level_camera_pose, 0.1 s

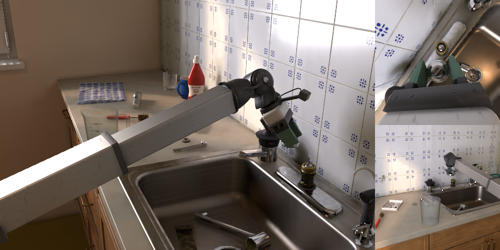R 295 449 1047, 56 80 -23, -38 0 -92, 47. Camera 603, 0 36 93, 100 0 0
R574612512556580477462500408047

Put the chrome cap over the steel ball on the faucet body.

R575613508556580476460501408039
